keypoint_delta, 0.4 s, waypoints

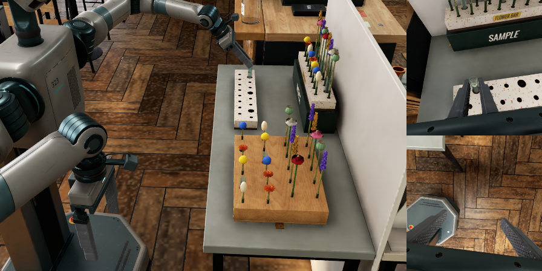R -231 739 672, 0 100 0, -17 0 -99, 128. L 180 826 1659, 65 76 -4, -7 0 -100, 20. Base. Camera 926, -1 58 81, 100 1 0

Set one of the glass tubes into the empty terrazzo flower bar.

R500500500 L500528501500498503500499494 B500499500
